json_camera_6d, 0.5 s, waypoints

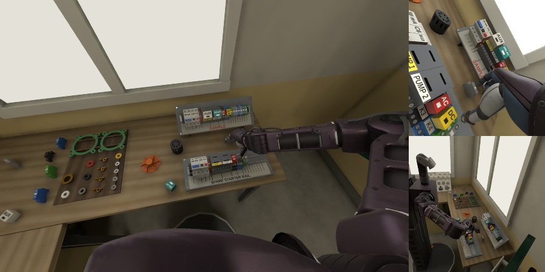R 144 36 650, 16 46 87, -52 -71 47, 44, tips 12 0 104, 13 78 106, 5 37 62, -8 34 55, -18 33 49. Base. Camera 665, 0 -56 -83
{"arm": {"position": [0.144, 0.036, 0.650], "rotation": [-0.838, 0.532, -0.122, -0.521, -0.713, 0.470], "gripper": 0.044, "thumb": [0.012, 0.000, 0.104], "index": [0.013, 0.078, 0.106], "middle": [0.005, 0.037, 0.062], "ring": [-0.008, 0.034, 0.055], "little": [-0.018, 0.033, 0.049]}, "base": [0.000, 0.000, 0.000]}

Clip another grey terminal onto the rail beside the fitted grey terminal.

{"arm": {"position": [0.137, 0.005, 0.676], "rotation": [-0.403, 0.846, -0.349, -0.913, -0.344, 0.221], "gripper": 0.044, "thumb": [0.012, 0.000, 0.104], "index": [0.013, 0.078, 0.106], "middle": [0.005, 0.036, 0.062], "ring": [-0.008, 0.034, 0.055], "little": [-0.018, 0.033, 0.050]}, "base": [0.000, 0.000, 0.000]}
